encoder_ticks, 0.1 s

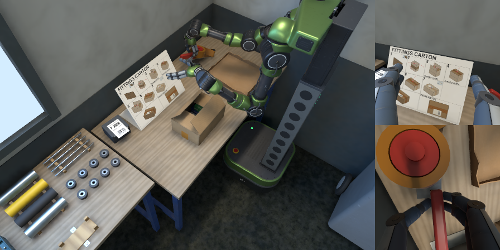R joints -23 41 62 -17 -78 -147, 680 7 94, -18 2 -98, -97 18 18, 16, tips 0 -18 144, 12 15 145, -12 14 146. L joints 37 -4 135 67 -82 55, 544 363 310, 95 16 -26, 16 -99 0, 126, tips 0 75 146, 12 -75 147, -12 -74 147. Torso joints 587. Base. Camera -170 1249 1368, 34 -47 -82, -81 -59 1
1792,2511,2754,1858,1163,373,16,0,-18,144,12,15,145,-12,14,146,2465,2004,3586,2808,1116,2675,126,0,75,146,12,-75,147,-12,-74,147,587,0,0,2048

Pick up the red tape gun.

1839,2473,2891,1899,1128,528,1,0,7,131,12,-5,137,-12,-8,136,2466,2004,3586,2808,1116,2675,126,0,74,146,12,-75,147,-12,-74,147,587,0,0,2048
